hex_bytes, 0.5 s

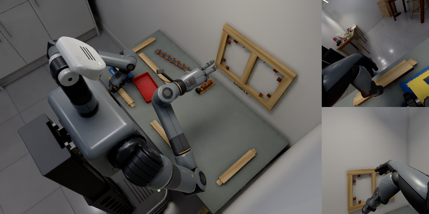R 128 818 638, 36 57 74, 85 -52 -1, 96, tips 17 -13 122, 29 106 123, 6 107 125, -13 40 67. L -307 1168 804, -1 100 1, 78 1 62, 47, tips 17 -15 124, 26 -79 125, 6 -79 124, -13 -40 66. Base. Camera 1226, -4 87 49, 100 5 0

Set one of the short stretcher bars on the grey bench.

8008008008008008000008008008008008008008008008008008008007BB8108F67E77E2800800800800800800800800800800800800800800800800800
